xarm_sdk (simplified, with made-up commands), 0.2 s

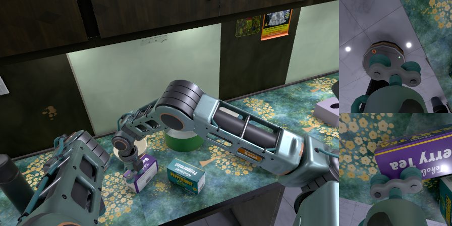R 644 -268 81, -1 0 -100, -16 -99 0, 40. L 559 -3 253, 0 0 -100, 0 -100 0, 40. Camera 197 188 795, 41 -71 -58, -89 -44 -9
right.set_servo_cartesian([644.3, -267.9, 81.0, 179.9, 0.6, -9.0])
right.set_gripper_position(850)
left.set_servo_cartesian([559.4, -2.9, 253.1, 180.0, 0.0, 0.0])
left.set_gripper_position(850)

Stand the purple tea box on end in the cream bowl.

right.set_servo_cartesian([652.0, -283.4, 92.8, 180.0, 0.5, -8.9])
right.set_gripper_position(0)
left.set_servo_cartesian([559.0, -3.1, 253.2, 180.0, 0.0, 0.0])
